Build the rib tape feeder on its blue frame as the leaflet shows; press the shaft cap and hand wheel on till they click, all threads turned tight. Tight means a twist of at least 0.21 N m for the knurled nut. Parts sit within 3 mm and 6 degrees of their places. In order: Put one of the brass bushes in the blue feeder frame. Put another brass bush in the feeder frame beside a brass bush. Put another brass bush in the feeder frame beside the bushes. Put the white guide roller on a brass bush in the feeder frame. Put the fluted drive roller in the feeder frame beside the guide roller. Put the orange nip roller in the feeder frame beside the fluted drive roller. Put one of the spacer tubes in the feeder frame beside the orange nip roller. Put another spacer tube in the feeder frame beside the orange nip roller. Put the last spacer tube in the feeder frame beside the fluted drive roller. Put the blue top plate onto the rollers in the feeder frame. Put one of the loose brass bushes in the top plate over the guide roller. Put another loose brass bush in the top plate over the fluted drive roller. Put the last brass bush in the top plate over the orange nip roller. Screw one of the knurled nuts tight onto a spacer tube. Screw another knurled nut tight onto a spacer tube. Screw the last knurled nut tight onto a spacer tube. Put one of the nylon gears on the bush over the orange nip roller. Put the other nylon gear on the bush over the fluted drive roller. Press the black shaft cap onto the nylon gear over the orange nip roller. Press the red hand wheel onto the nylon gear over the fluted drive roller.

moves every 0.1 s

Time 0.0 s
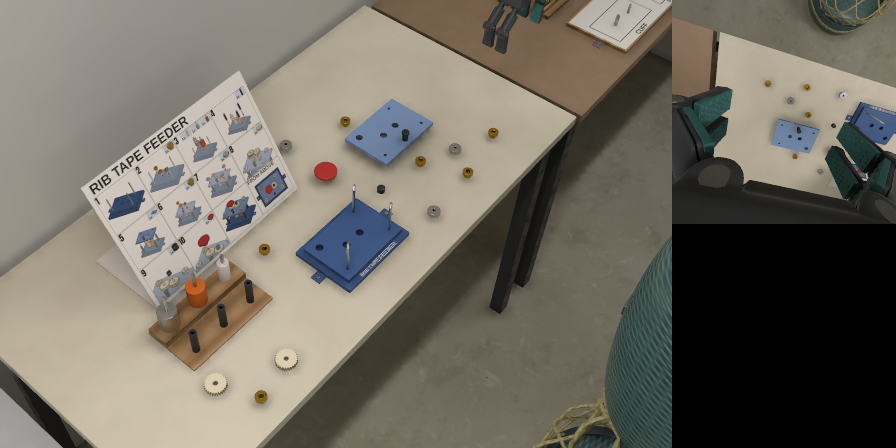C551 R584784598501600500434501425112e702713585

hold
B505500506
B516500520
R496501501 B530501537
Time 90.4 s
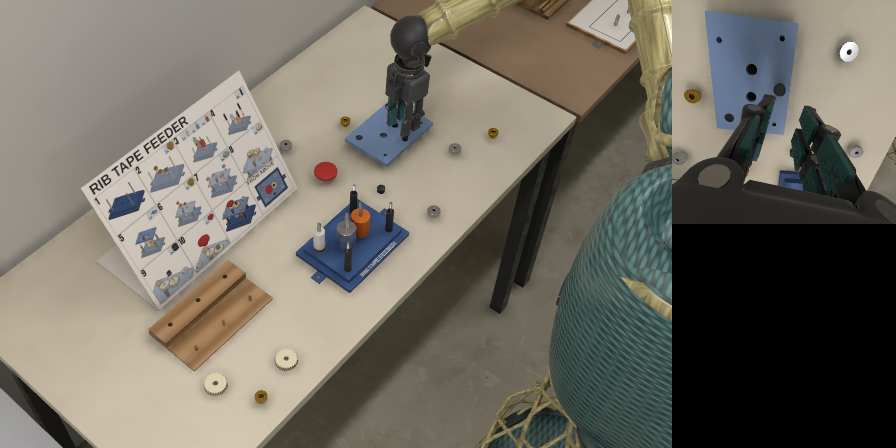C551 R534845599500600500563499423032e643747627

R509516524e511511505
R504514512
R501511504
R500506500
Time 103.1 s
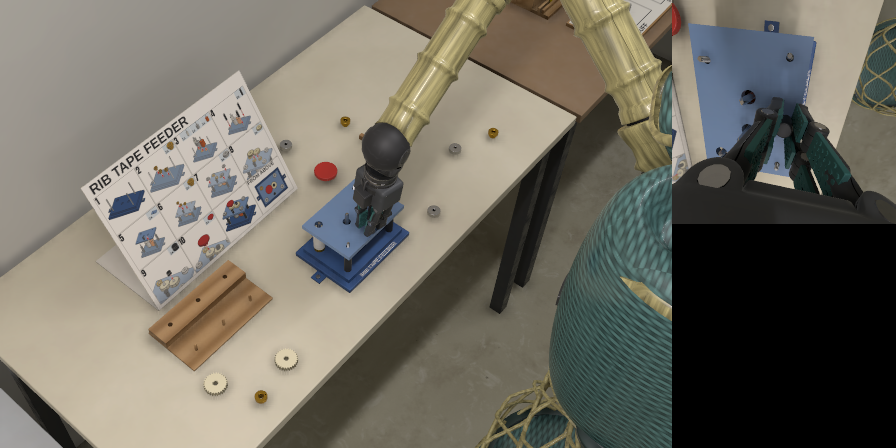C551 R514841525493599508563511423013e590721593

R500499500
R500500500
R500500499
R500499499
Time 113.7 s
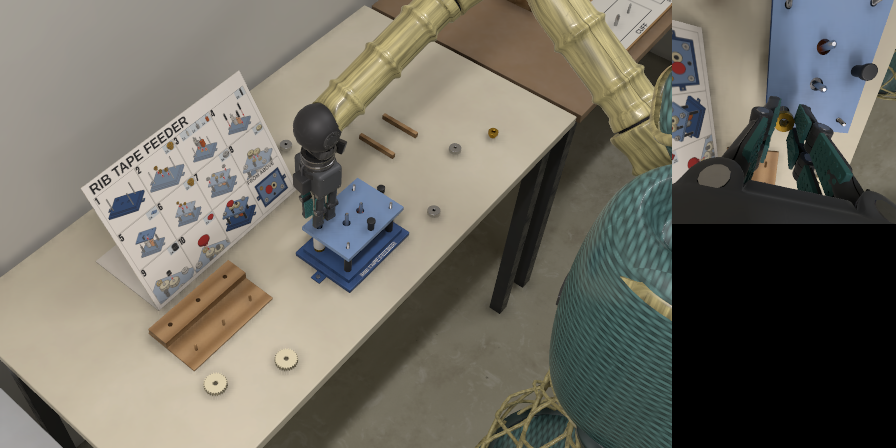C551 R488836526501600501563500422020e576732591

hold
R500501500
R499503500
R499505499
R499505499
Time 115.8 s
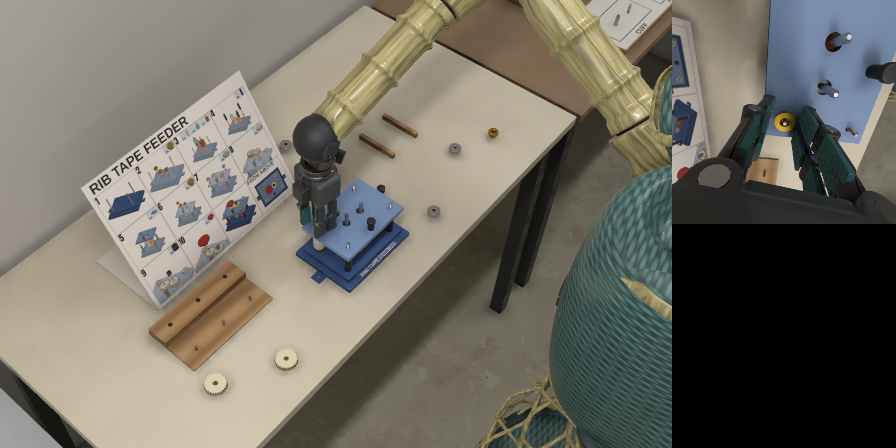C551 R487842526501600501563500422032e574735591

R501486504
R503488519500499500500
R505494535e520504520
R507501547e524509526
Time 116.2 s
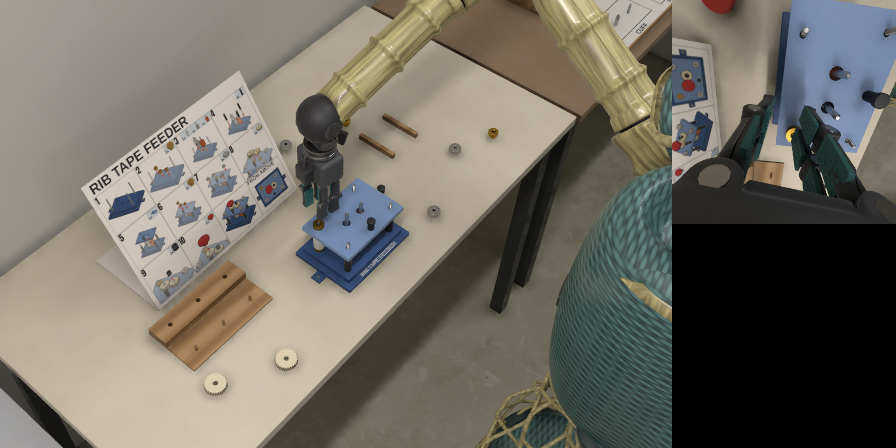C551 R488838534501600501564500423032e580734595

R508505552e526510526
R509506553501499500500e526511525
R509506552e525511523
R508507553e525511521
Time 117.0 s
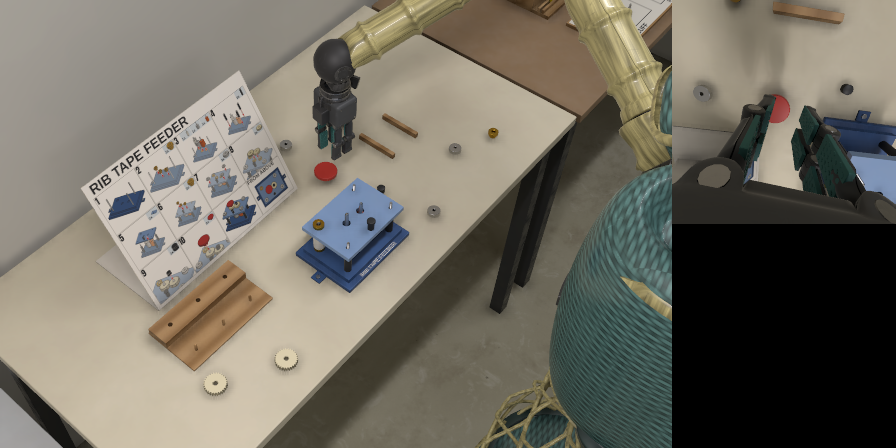C551 R495844580501600501565500424032e602744615

R509510553500499500500e520514515
R509511553e518514513
R508512551501499500500e516514512
R508512550e514514511
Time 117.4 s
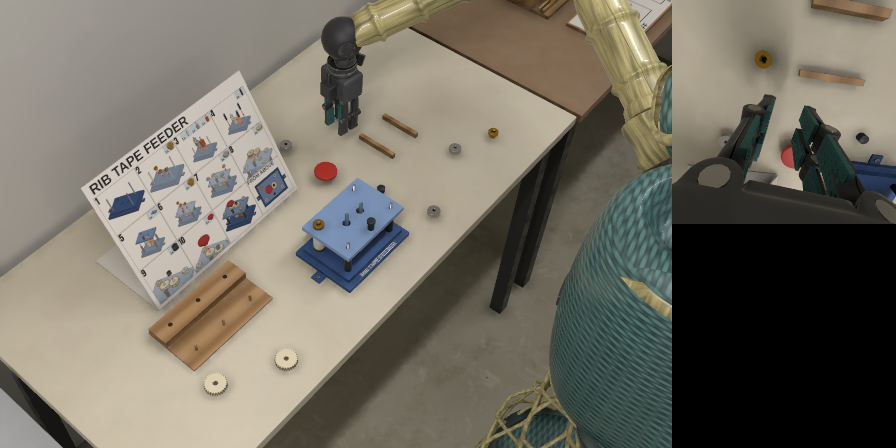C551 R499849603501600500566500425032e610751621

R508514548e512514510
R506516538e507513507
R504516526501499500500e503511505
R502513512
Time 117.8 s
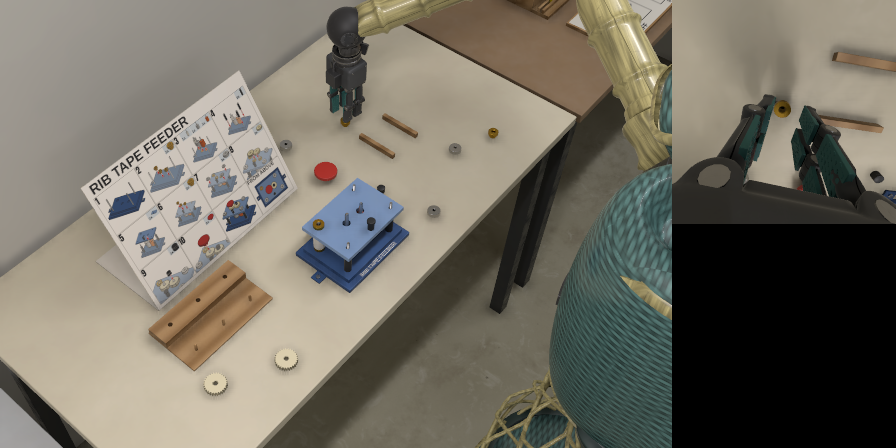C551 R501856621501600500567500426032e613757625

R500510503
R500505499
hold
hold
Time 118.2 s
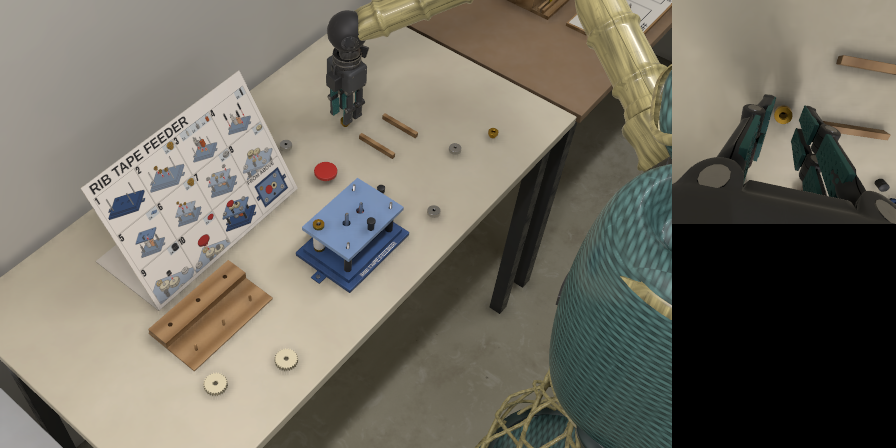C551 R501858621501600501567500426032e613758625

hold
hold
R499505499500500500508
R498510498
R498513498
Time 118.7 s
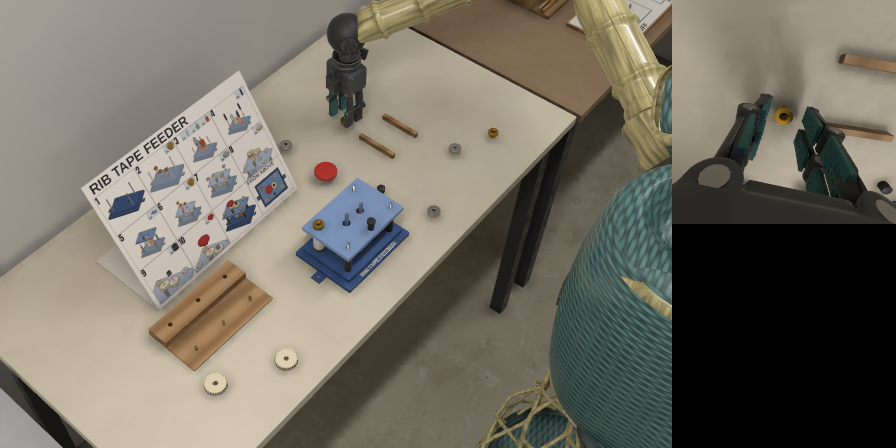C551 R501861621501600501567500426040e612759625

R500511499
R501508500
R500504500
R500502499
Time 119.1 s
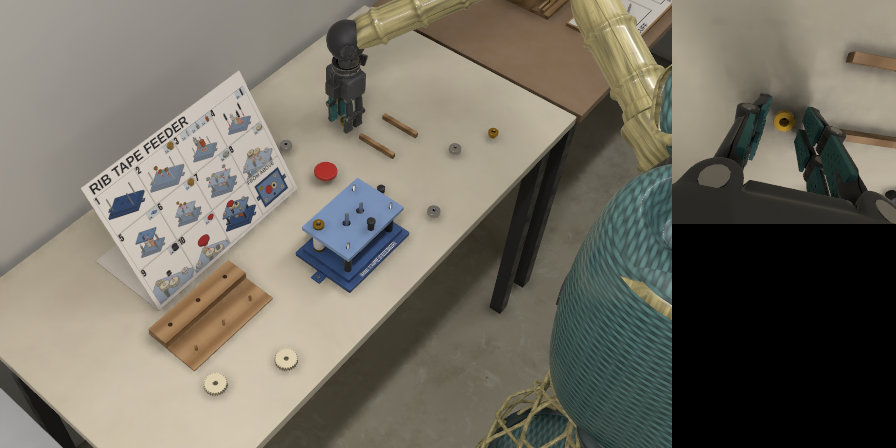C551 R501864621501600501567500426040e611760625

hold
hold
hold
R500499500500500500470
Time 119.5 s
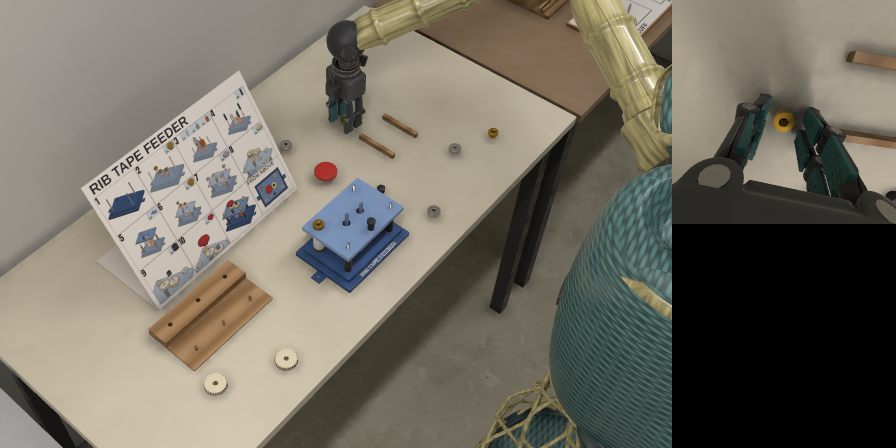C551 R501865621501600501567500426040e611760625

hold
hold
hold
R499499499
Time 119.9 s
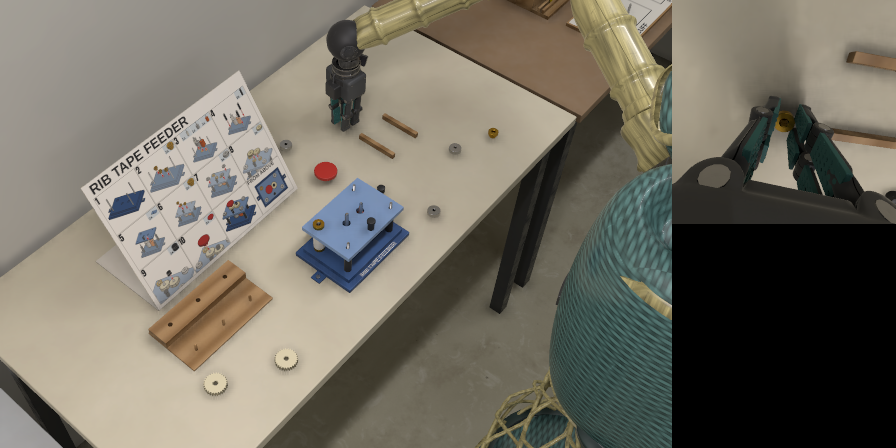C551 R501865621501600501567500426020e611760625

R499492496
R500484491e504494499
R500479479e504491498
R500478467e500486495
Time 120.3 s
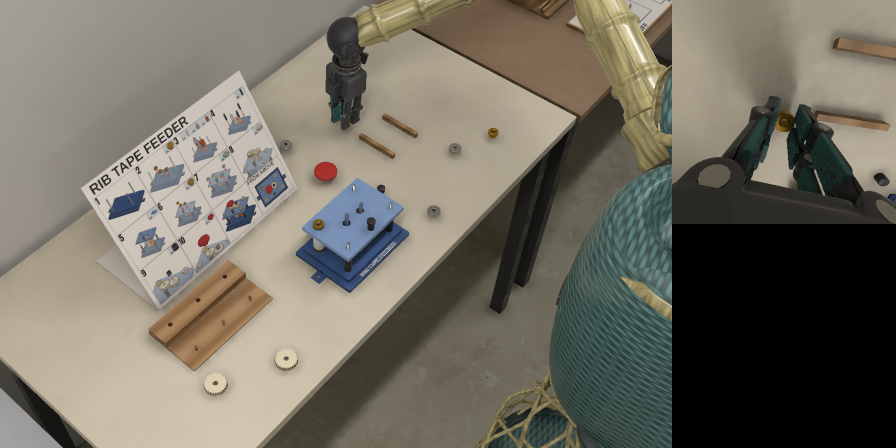C551 R501858615501600501567500426020e612757624

R499476457e497483493
R499476451
R500476449
R500478449e491482489
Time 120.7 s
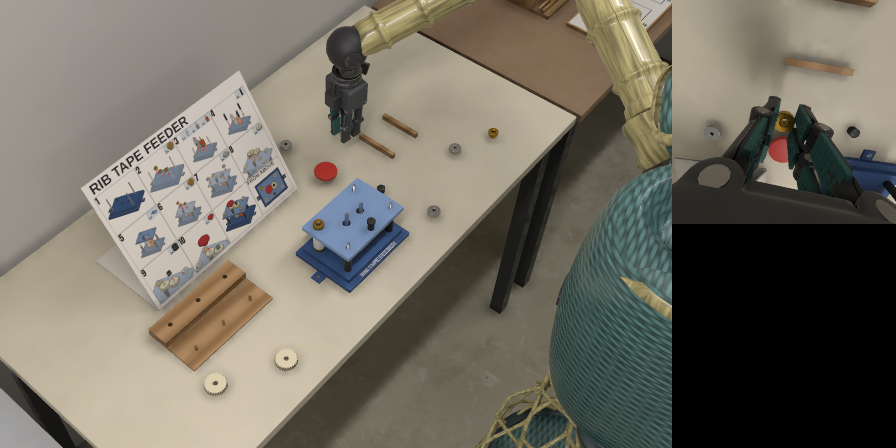C551 R501849597501600502567501426020e610749620

R499478449e492484490
R499479449e490484488
R500479448499500500500e488482486
R500480448e487482485
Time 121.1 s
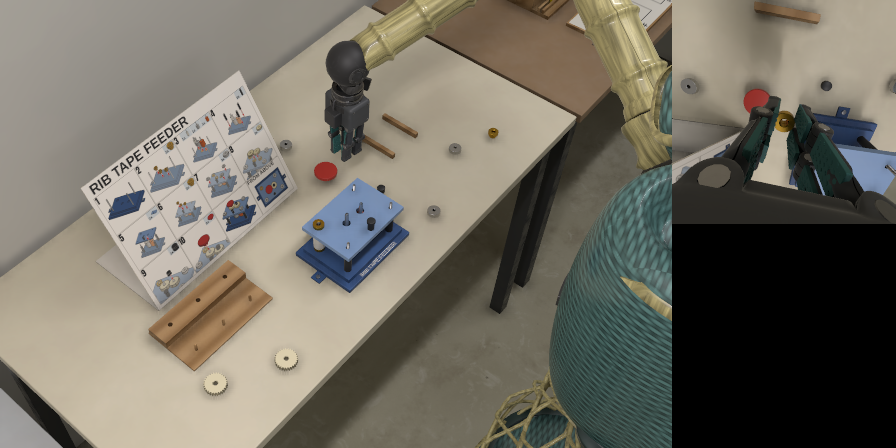C551 R501839572501600502567501426020e606741615

R499480448e486482484
R500481447e484483483
R500481448e483483481
R499482448499500500500e482483480
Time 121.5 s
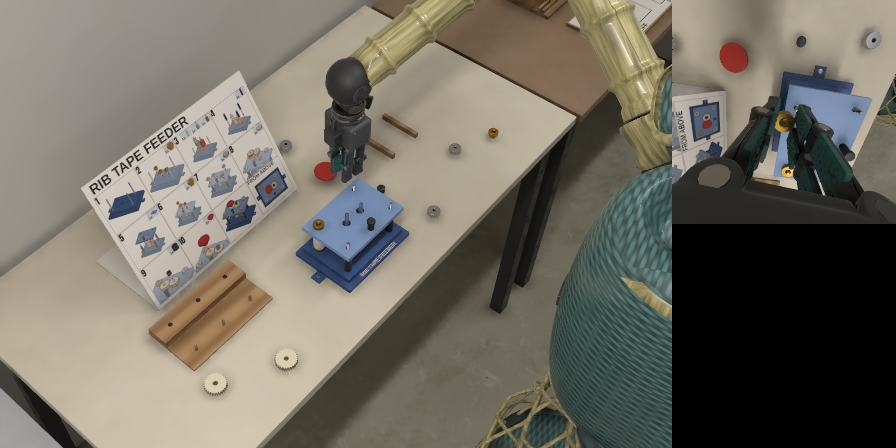C551 R502831549501600502567501426020e599733607

R500484447e482484479
R499487450e481486479
R500495460
R500502472
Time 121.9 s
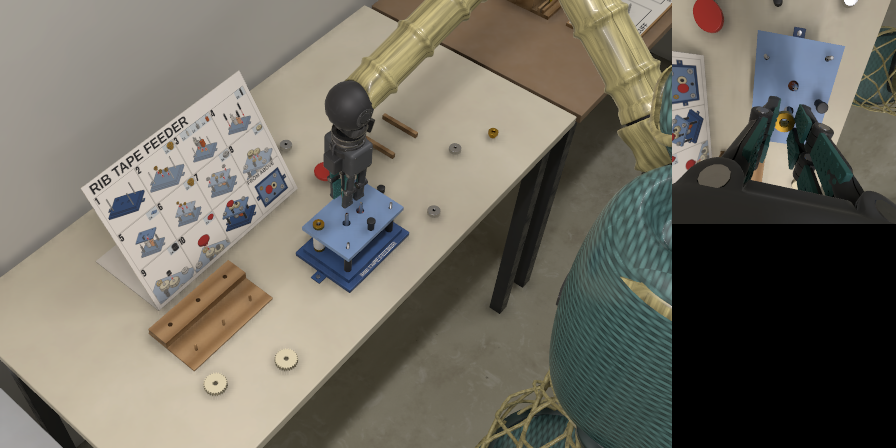C551 R502827530501600502567501426020e591726598

R500508486
R500509496
R500506500
hold
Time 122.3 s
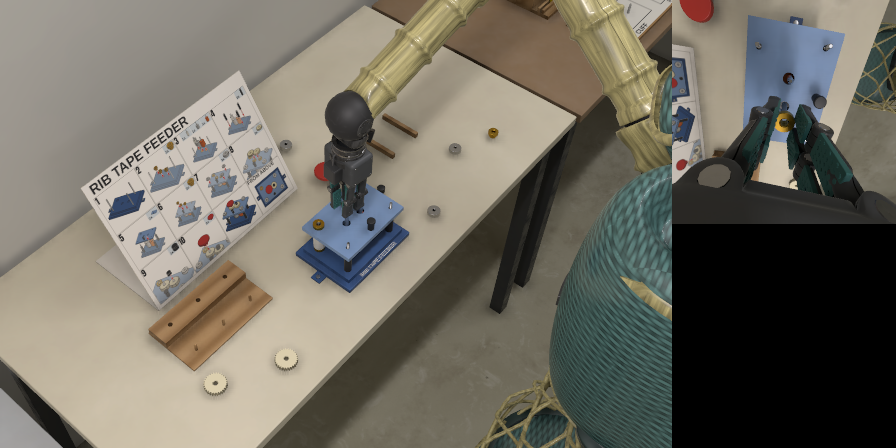C551 R502830528501600501567500426020e588727596

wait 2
R500501500
R499503500
R499505499
R499505499
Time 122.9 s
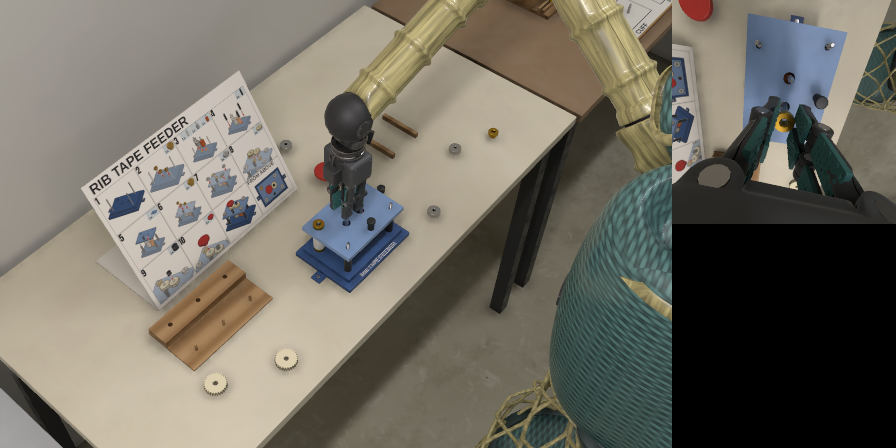C551 R501831528501600501567500426020e588727596

R500505500
R501505500
R501506500
R500506499e498506503
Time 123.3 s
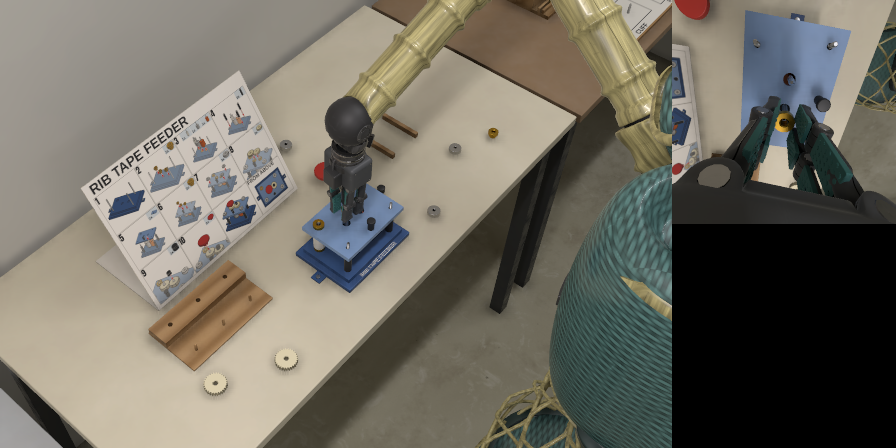C551 R502834528501600501567501426020e587728596

R500506499e498506503
R500506500e498504501
R500505500e498502500
R500505499e498502500
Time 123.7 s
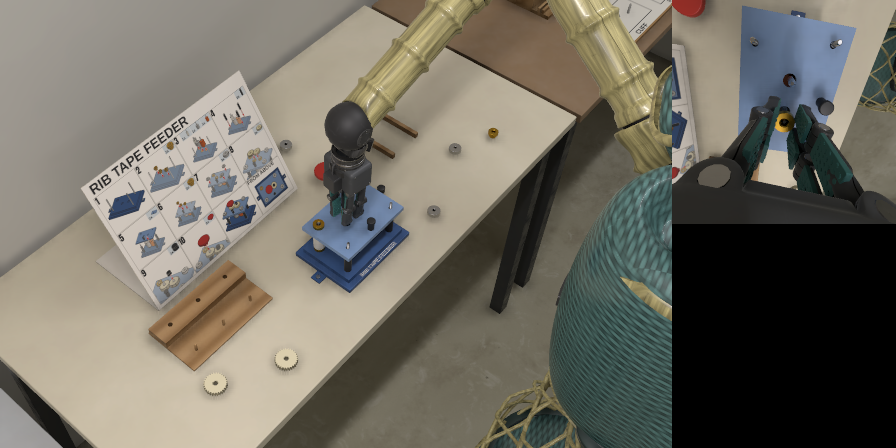C551 R502837528501600501567500426020e586730597

R500505499e498502500
R500505500e498502500
R500505500e498502500
R500506500e498502500
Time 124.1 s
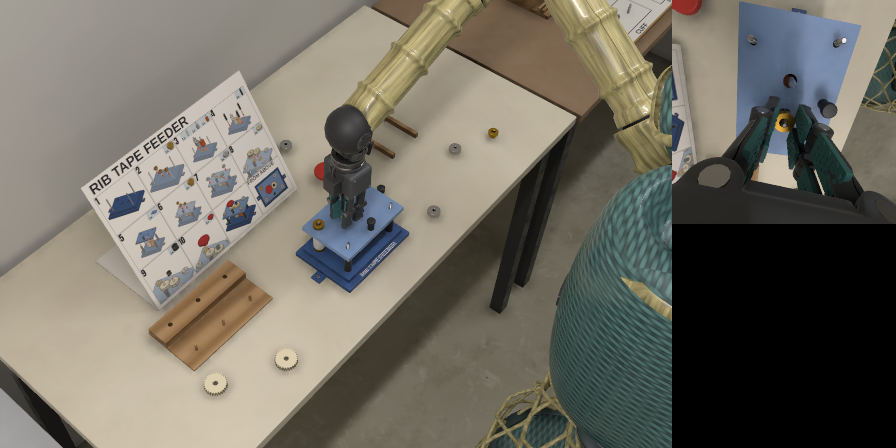C551 R501839528501600501567500426020e585731597

R500506500e498502500
R500505500e498502500
R500505499e498502500
R501506499e497502500
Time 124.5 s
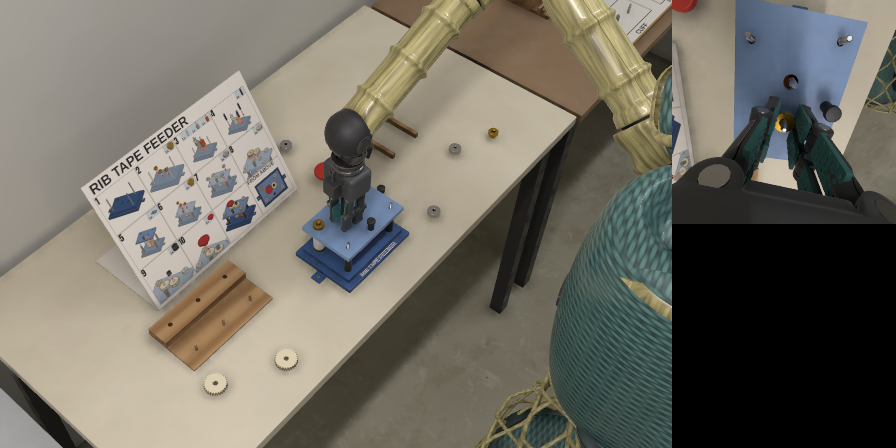C551 R501841528501600501567500426020e584732596

R500506500e498502500
R500504500e499502500
Re500501500
hold
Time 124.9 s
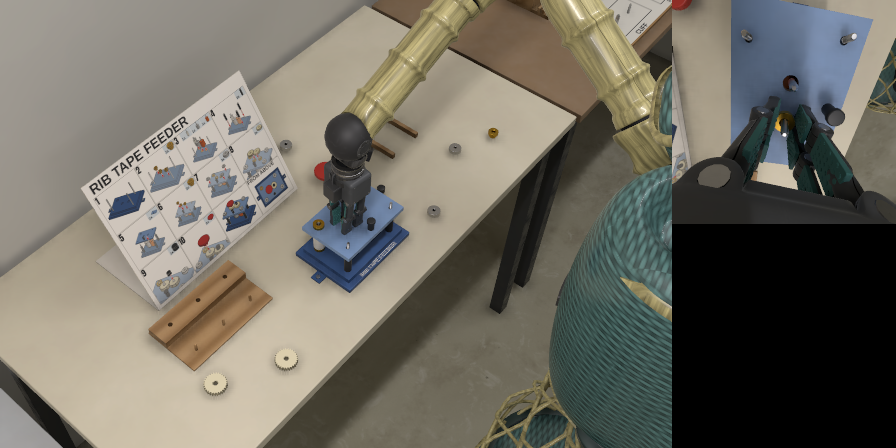C551 R501843528501600501567500426020e583732597

hold
hold
R500499500500500500512
hold
R500498500
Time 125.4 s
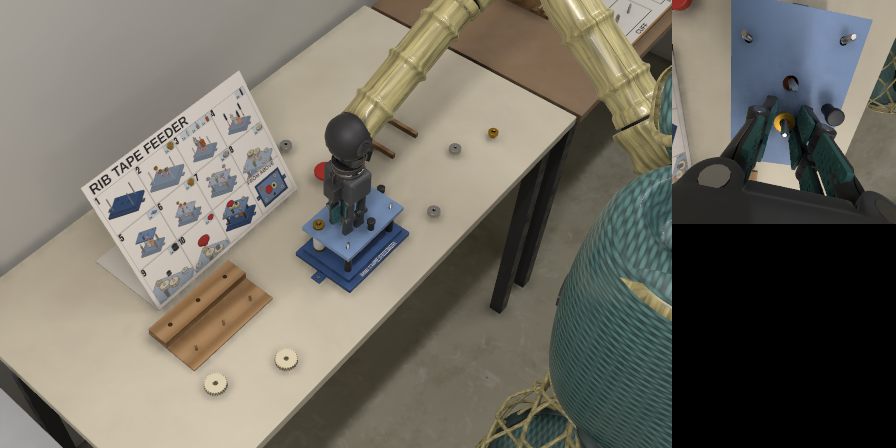C551 R501843528501600501567500426025e583732597

R500497499
R500492499
R501485501
R505478505
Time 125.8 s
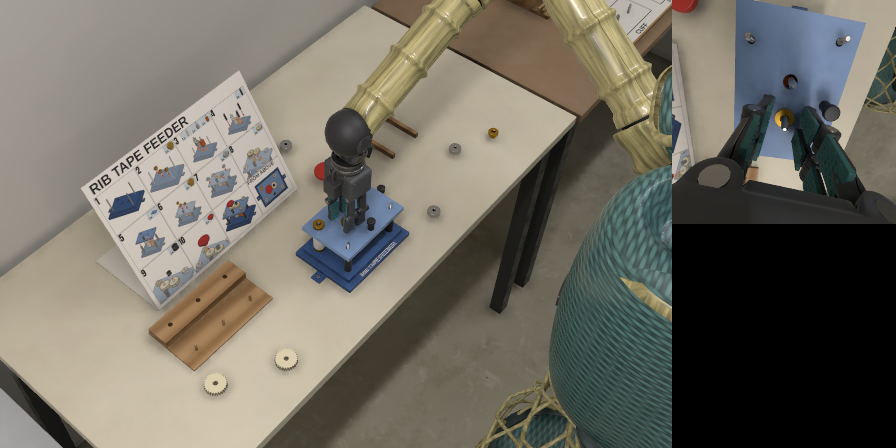C551 R502839528500600501567501426033e585730596

R512477511
R523486523e532498520
R533497532e540504527
R537503537e544506527
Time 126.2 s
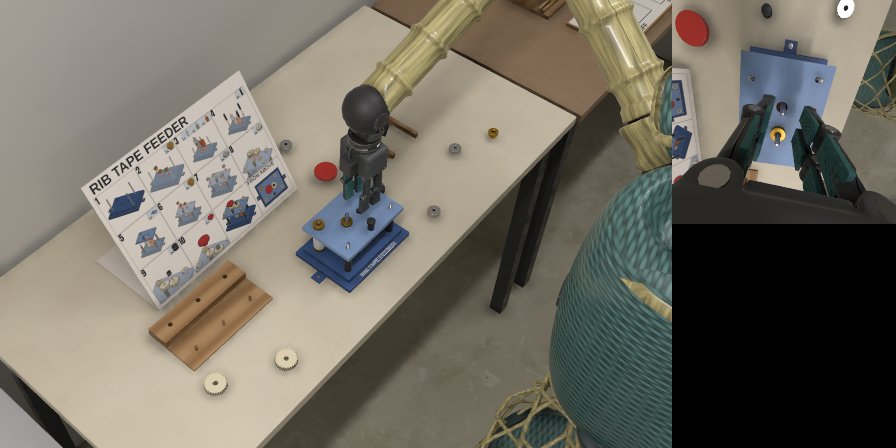C551 R511833537500600501567501426033e598729604

R537505536e545508526
R537506535500500499500e545509525
R537507535e546511523
R538508536e548514522
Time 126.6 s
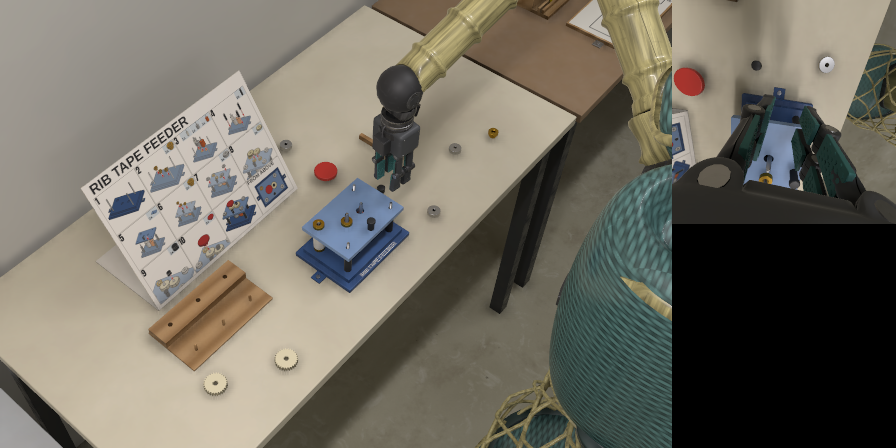C551 R527836553500600500567500426033e619733615

R538508536e550516521
R537508536e551518519
R537508536e552521517
R537509536e553524515
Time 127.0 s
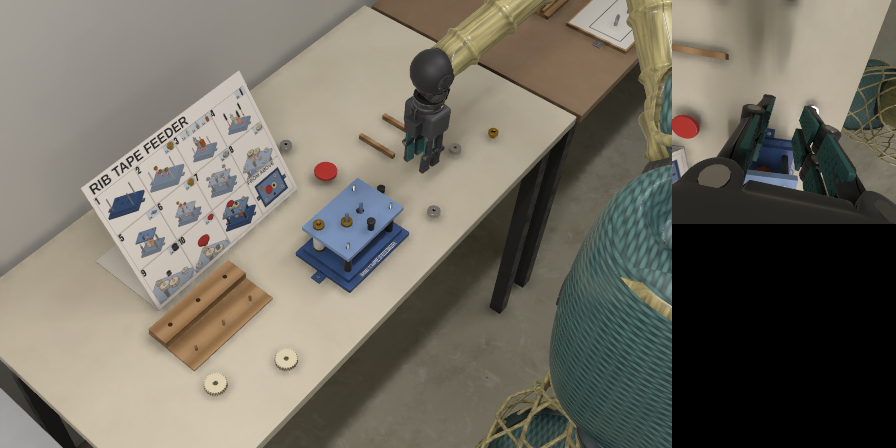C551 R541839567500600500567500426033e642742624

R537509536e553527513
R537510537e554531511
R537510537e555535508
R537510536e556540506
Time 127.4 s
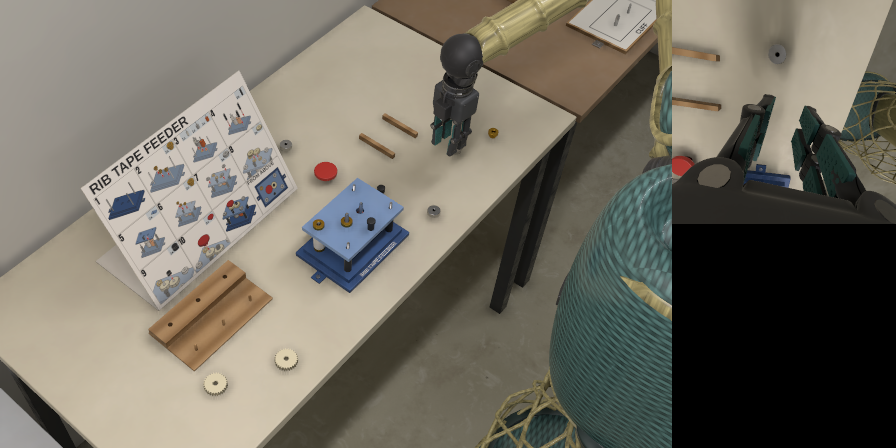C551 R559844585500600500567499426033e667756629

R537511535e555545503
R537511535502501499500e553549500
R535512534e549554497
R533512533
